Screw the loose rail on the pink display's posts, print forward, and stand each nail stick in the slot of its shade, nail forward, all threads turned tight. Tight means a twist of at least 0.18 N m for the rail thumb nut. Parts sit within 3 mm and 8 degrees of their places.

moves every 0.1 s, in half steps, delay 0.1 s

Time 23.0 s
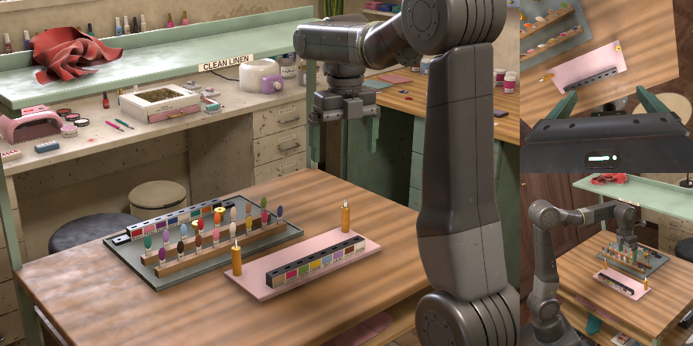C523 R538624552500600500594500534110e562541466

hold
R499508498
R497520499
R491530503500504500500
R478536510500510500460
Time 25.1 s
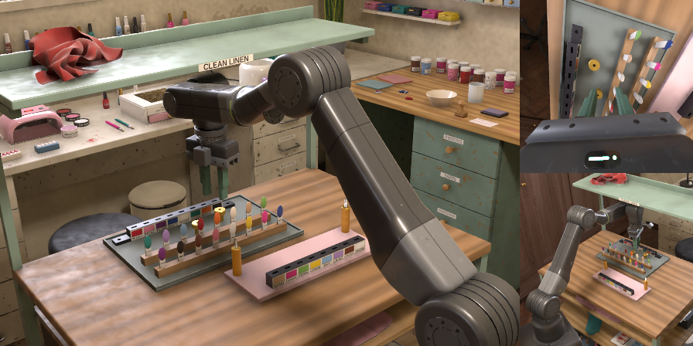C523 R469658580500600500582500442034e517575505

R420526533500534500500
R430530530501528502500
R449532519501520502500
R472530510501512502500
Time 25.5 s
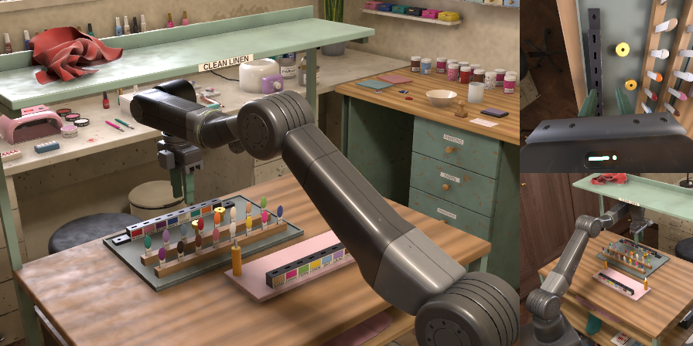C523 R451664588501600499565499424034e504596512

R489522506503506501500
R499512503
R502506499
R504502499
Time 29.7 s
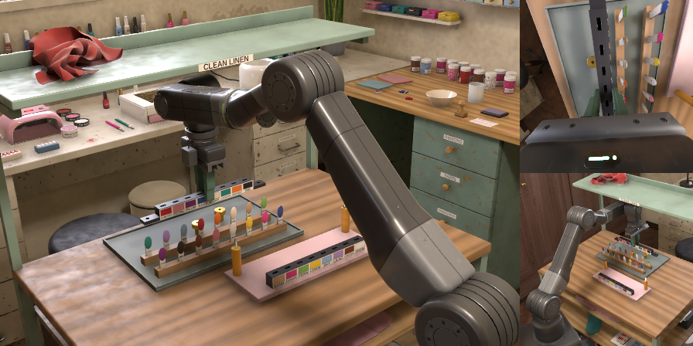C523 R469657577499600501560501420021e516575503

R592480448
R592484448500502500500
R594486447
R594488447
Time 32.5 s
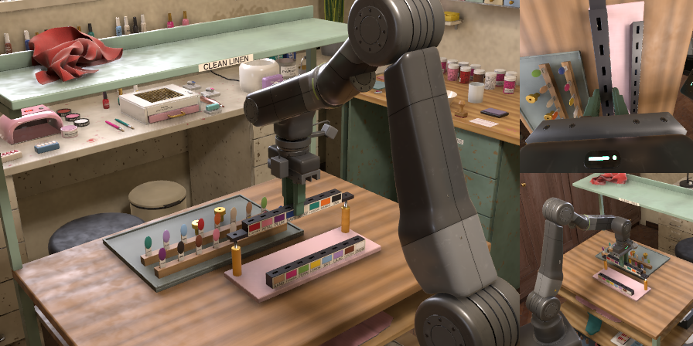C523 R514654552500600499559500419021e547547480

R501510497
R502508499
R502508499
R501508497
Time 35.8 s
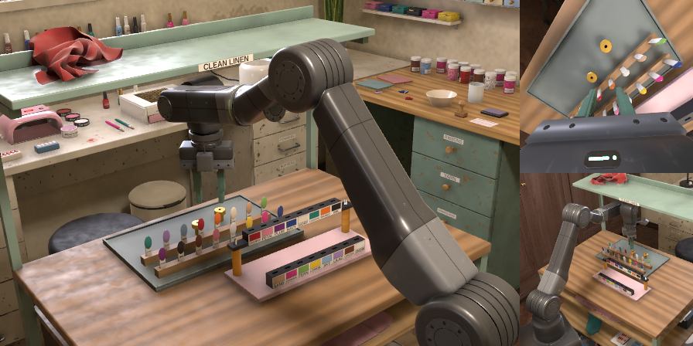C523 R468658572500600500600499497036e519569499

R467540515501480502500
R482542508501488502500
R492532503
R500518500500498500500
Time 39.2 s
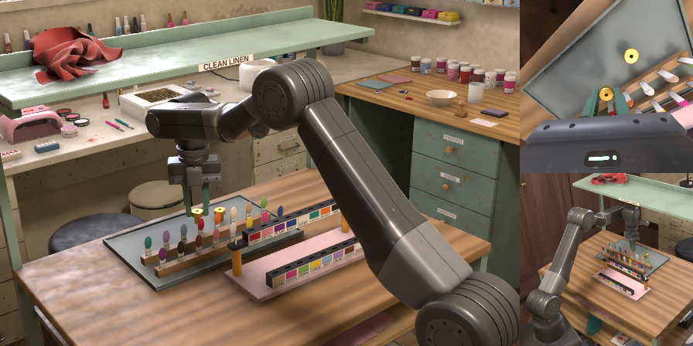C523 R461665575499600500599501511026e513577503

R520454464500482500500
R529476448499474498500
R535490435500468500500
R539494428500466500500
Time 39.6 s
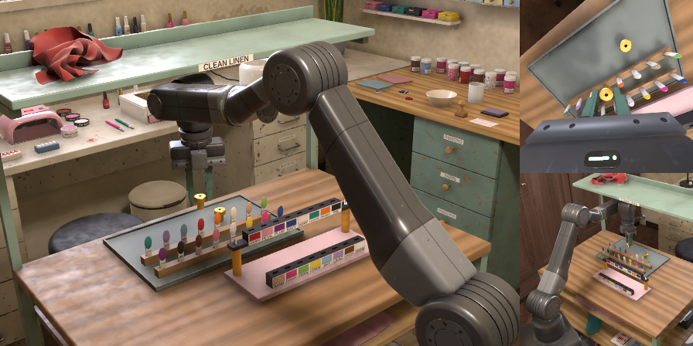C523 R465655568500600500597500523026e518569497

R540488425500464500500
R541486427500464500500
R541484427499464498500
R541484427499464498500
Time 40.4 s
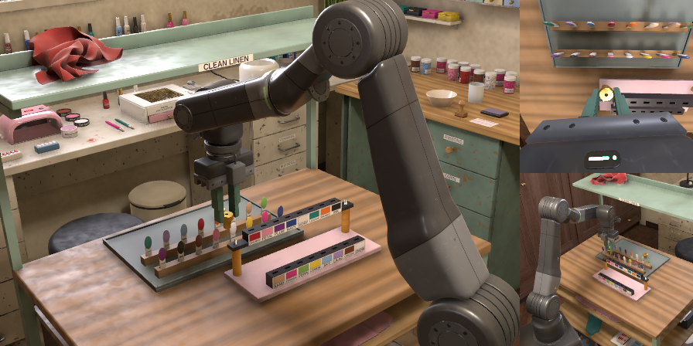C523 R481650537500600500572500570026e536549474

R515496474500488500500
R507504489499494498500
R503508497
R502506499500500500500
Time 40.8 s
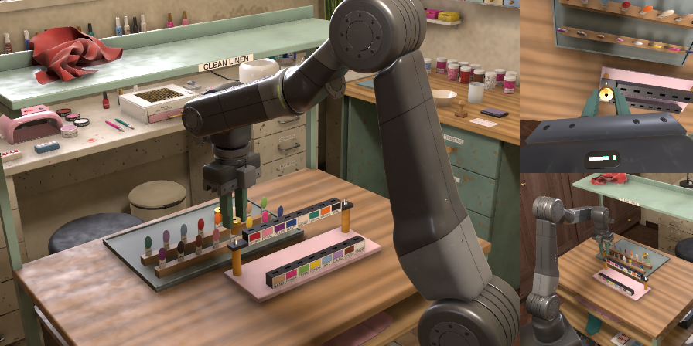C523 R485650531500600500564500577026e539547470

R502502499
R502500499
hold
hold
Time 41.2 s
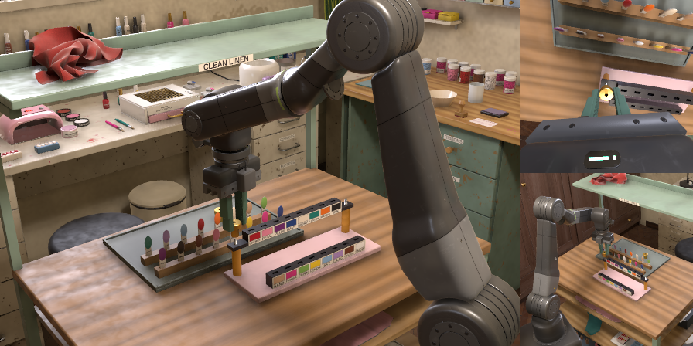C523 R485651531500600500564500577026e539547471

R501500497
R503502497
R503504497
R502506499
R502510499
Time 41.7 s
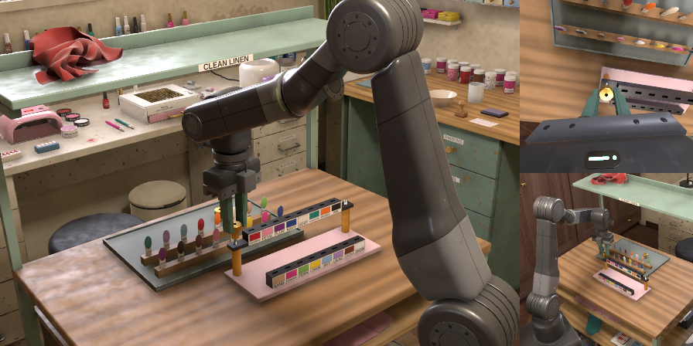C523 R485652531500600500564500577026e539547471

R502510499
R501510497
R501508497
R501504497
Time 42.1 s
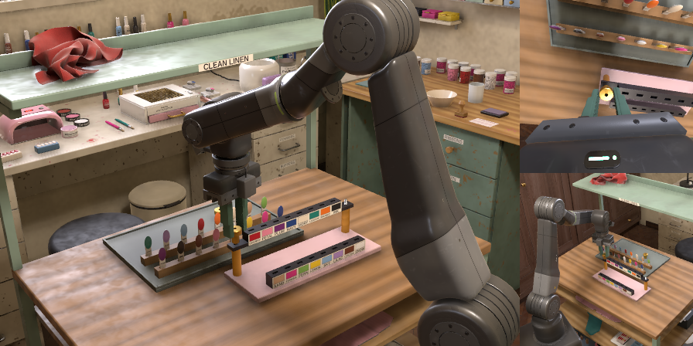C523 R485654531500600500564500577026e538548471

R501498497
hold
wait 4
R501498497499546503500
R501498497499592503500
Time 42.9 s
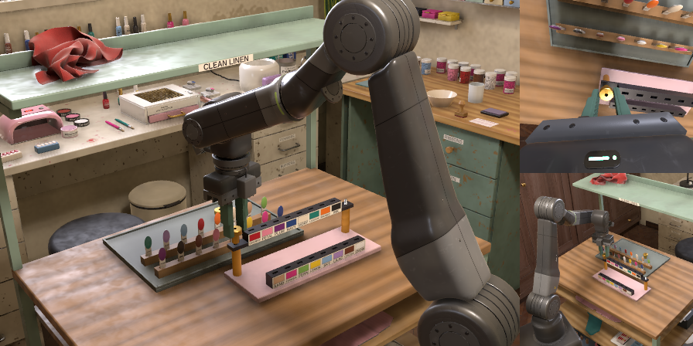C523 R485654531500600500567500574026e538548471

R501498497500608500500
R501498497498608501500
R501498497499608503500
R501498497500608500500
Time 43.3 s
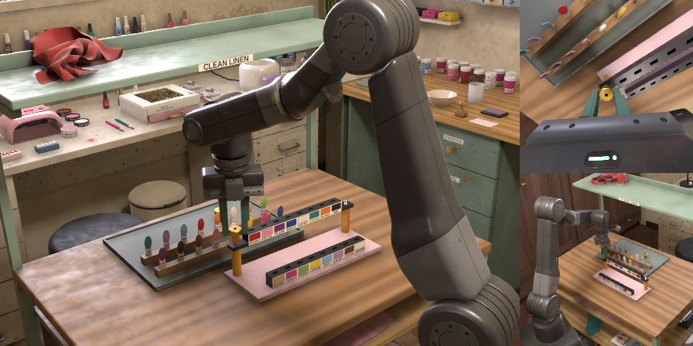C523 R485654531500600500600500503026e538548471

R502498499500608500500
R504498499501608502500
R504498499501608502500
R504498499500610500500
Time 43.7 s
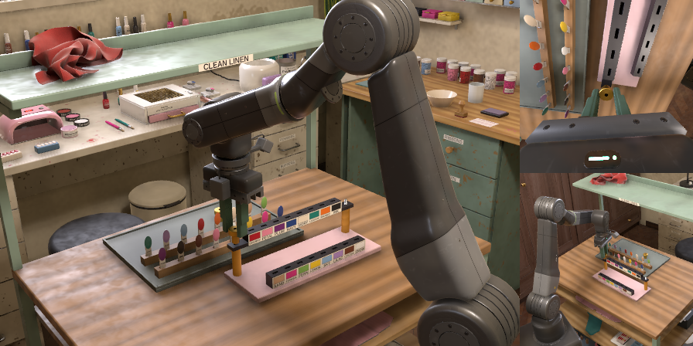C523 R485654531500600500571500429026e538548471

R503498497500610500500
R503498497501608502500
R503498497500608500500
R503500497500602500510
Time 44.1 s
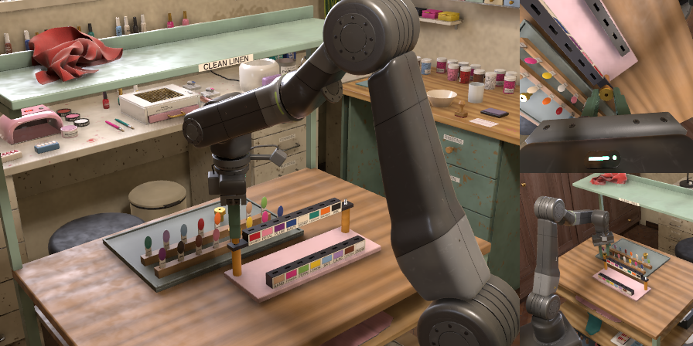C523 R485654531500600500496500400026e538548471

R503498497500564500508
hold
hold
R504498499
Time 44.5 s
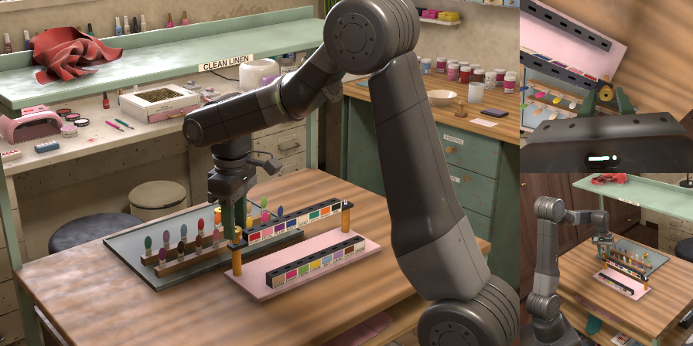C523 R485654531500600500459500409035e538548471

hold
hold
hold
R502498499500454500500
R502498499500408500500
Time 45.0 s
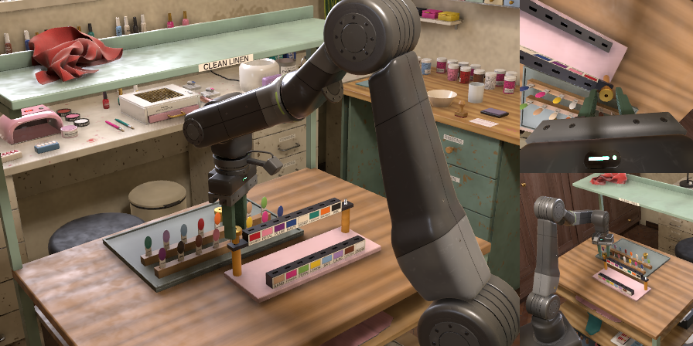C523 R485654531500600500459500409034e538548471

R502498499500392500500
R502498499500390500500
R502500499500390500500
R502500499500390500500
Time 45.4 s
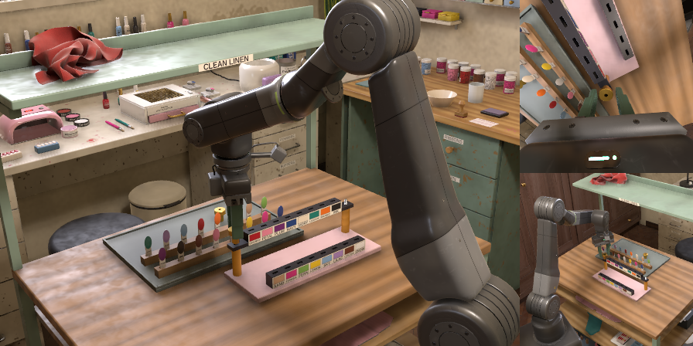C523 R485654531500600500533500406034e538548471

R502498499500390500500
R502498499500388500500
R502498499500388500500
R502498499500390500500
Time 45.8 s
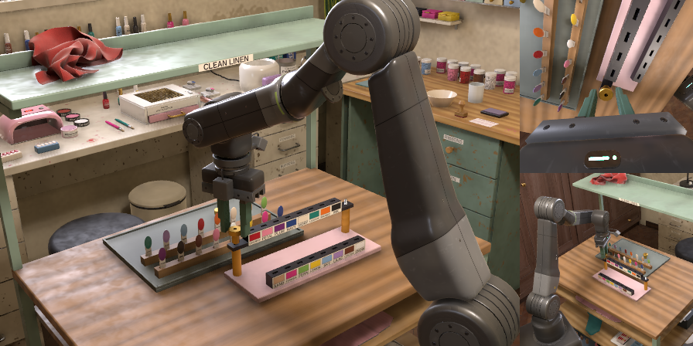C523 R485654531500600500592500461034e538548471

R502498499500390500500
R502498499500390500500
R502498499500390500500
R502498499500390500500
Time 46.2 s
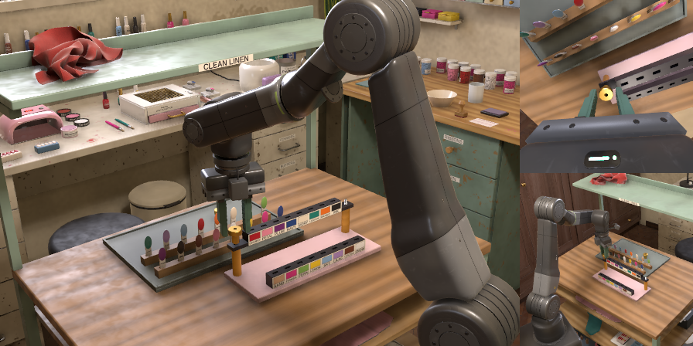C523 R485654531500600500586500551034e538548471

R502500499500390500500
R502500499500390500500
R502498499500390500500
R502498499500390500500
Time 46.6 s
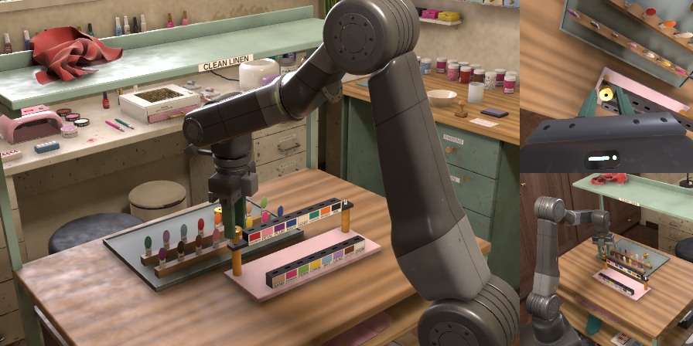C523 R485654531500600500530500595034e538548472

R501498497500390500500
R501498497501390502500
R502498499501390502500
R504500499502388499500
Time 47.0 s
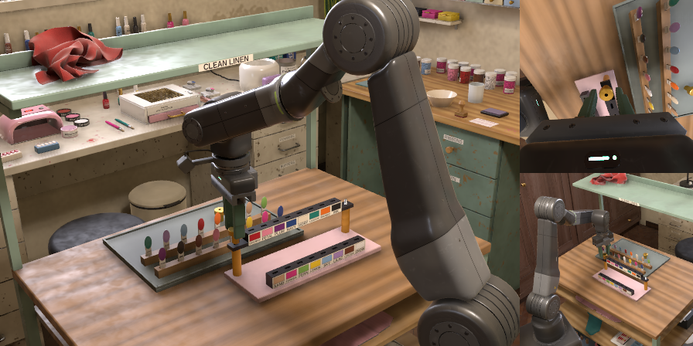C523 R485654531500600500449500586034e538548471

R502500499502388499500
R502498499500390500500
R502498499500390500500
R502498499500390500500
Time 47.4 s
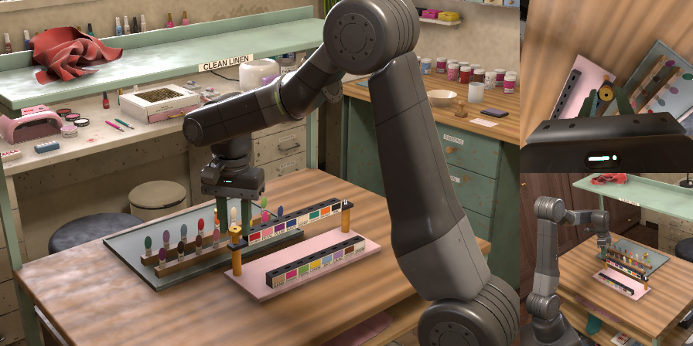C523 R485654531500600500402500520034e538548471

R502498499500390500500
R502498499500398500500
R502500499501436502500
hold
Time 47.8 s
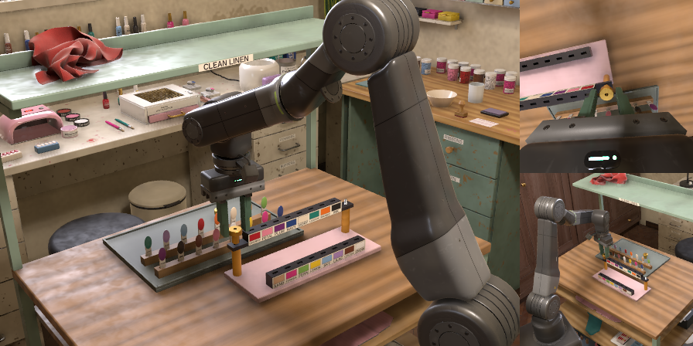C523 R485654531500600500418500443034e538548472

R504498499500496500500
R501498497500500500484
R501498497
hold
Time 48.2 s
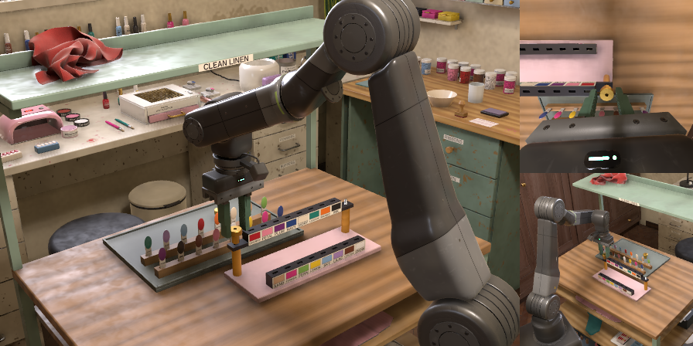C523 R485654531500600500424500434034e538548471

hold
hold
hold
R502498499500508500500
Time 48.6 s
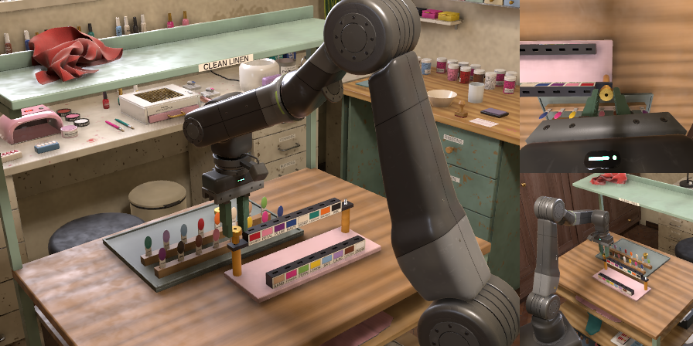C523 R485654531500600500424500435026e538548471

R502498499500546500500
R502498499500588500500
R502500499500606500500
R502500499500610500500
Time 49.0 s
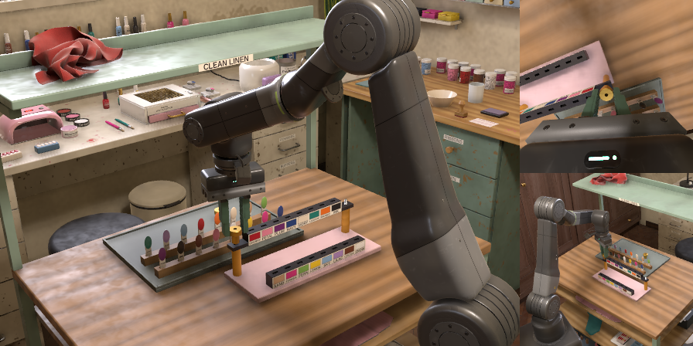C523 R485654531500600500404500474026e538548471

R502500499500610500500
R502500499500610500500
R502500499498610501500
R502500499498610501500
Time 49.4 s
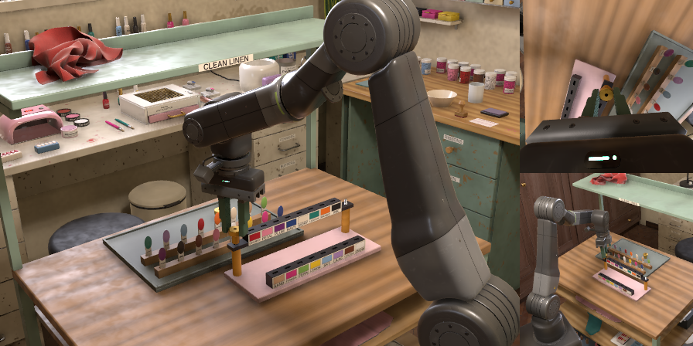C523 R485654531500600500416500554026e538548471

R502500499500612500500
R502500499500612500500
R502500499500610500500
R502500499500610500500
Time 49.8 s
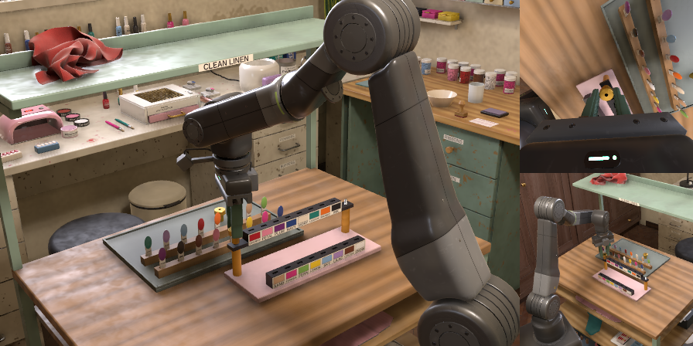C523 R485654531500600500484500599026e538548471

R502500499498610501500
R502500499498610501500
R502500499500610500500
R502500499500610500500
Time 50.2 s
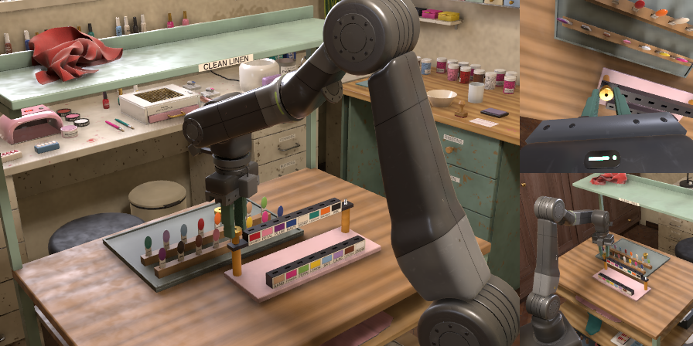C523 R485654531500600500562500579026e538548471

R502500499498612501500
R502500499500612500500
R502500499500610500500
R502500499501610502500
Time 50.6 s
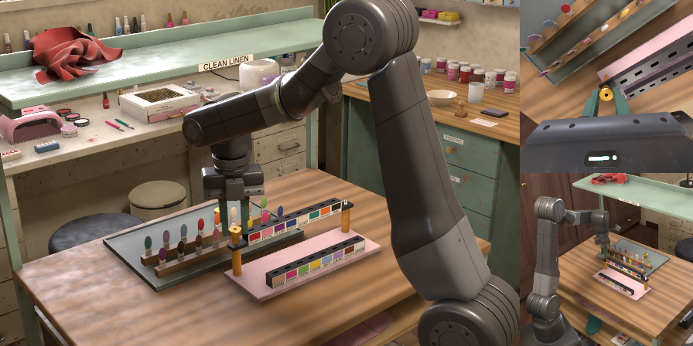C523 R485654531500600500600500507026e538548472

R502500499501610502500
R502500499500610500500
R502500499500610500500
R502500499501610502500
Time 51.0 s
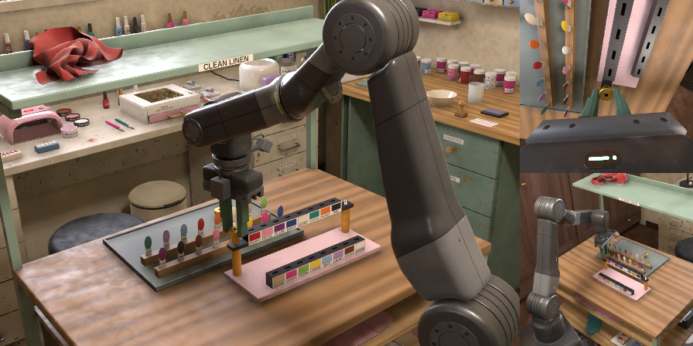C523 R485654531500600500572500431026e538548472

R502500499501612502500
R502500499500612500500
R502500499500610500500
R502500499500602500510
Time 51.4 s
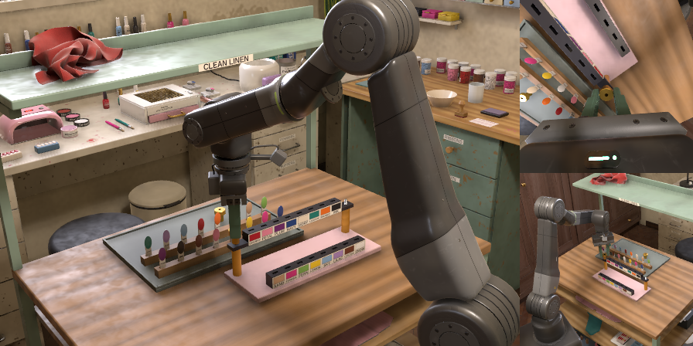C523 R485654531500600500497500400026e538548472

R502500499500564500508
hold
R502498499500504500500
R502498499
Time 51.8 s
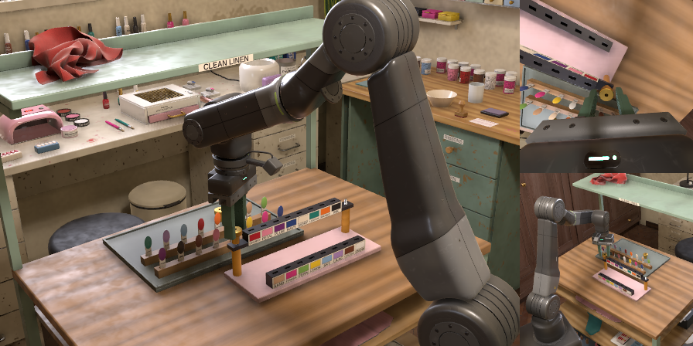C523 R485654531500600500459500409034e538548472

hold
hold
R502498499501452502500
R502498499501406502500
R502498499500392500500
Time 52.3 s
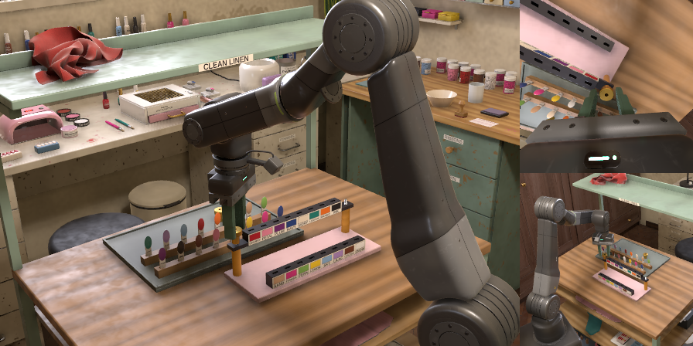C523 R485654531500600500482500402034e538548472

R502500499500390500500
R502500499500390500500
R501498497502390499500
R501498497502390499500
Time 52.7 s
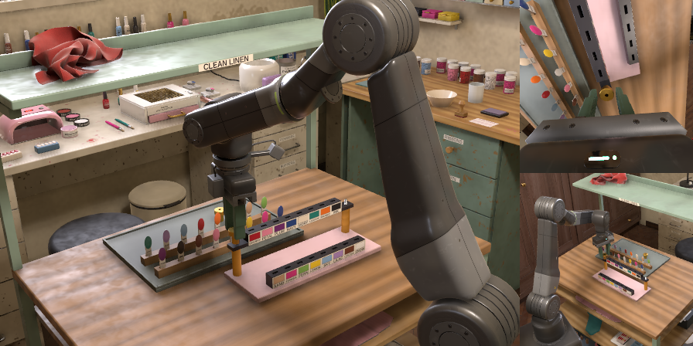C523 R485654531500600500552500414034e538548472

R502498499500390500500
R502498499500390500500
R502498499500390500500
R502498499500388500500
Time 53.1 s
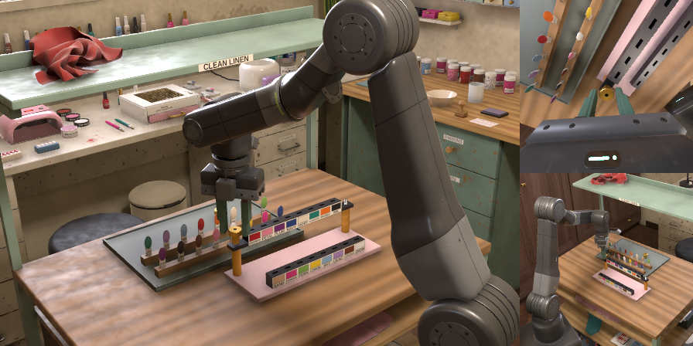C523 R485654531500600500598500481034e538548471

R502500499500388500500
R502500499500390500500
R502498499500390500500
R502498499500390500500
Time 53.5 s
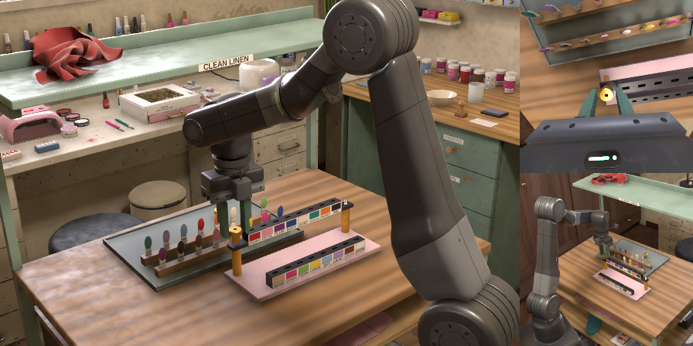C523 R485654531500600500573500568034e538548472

R504498499500390500500
R504498499500390500500
R501498497502390499500
R501500497502390499500
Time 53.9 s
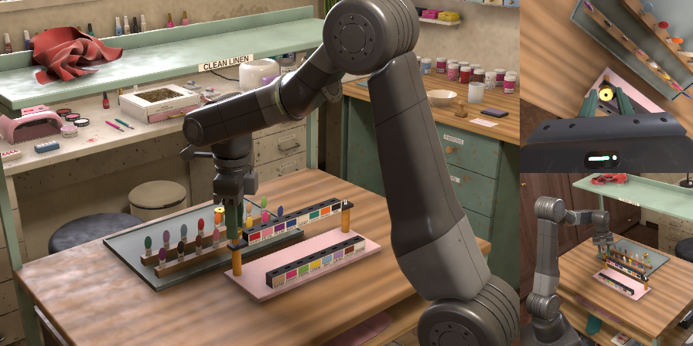C523 R485654531500600500509501600034e538548472

R502500499500390500500
R502498499500390500500
R502498499500390500500
R502498499500390500500
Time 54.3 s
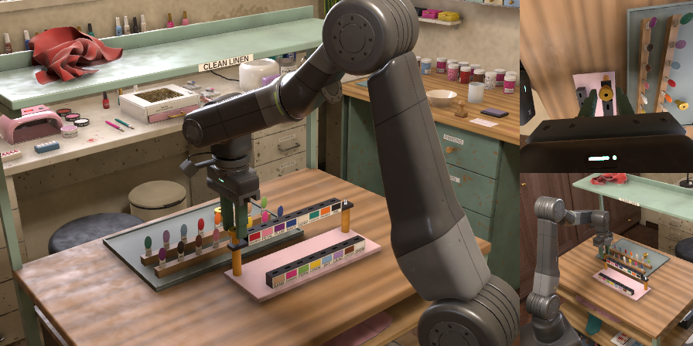C523 R485654531500600500433500574034e538548472

R502498499501390502500
R502498499501388502500
R504498499500388500500
R502500499502390499500
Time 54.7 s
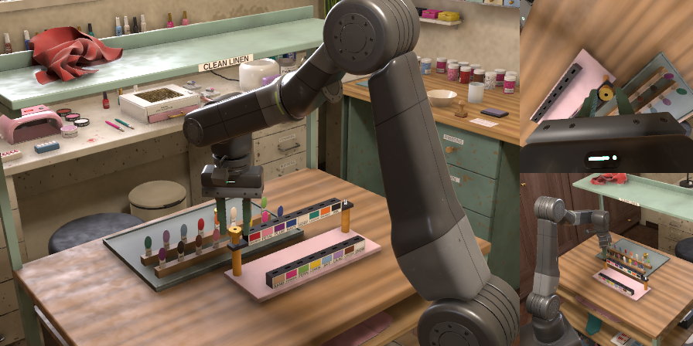C523 R485654531499600500400499499034e538548472

R502500499500398500500
R501498497500436500500
hold
hold
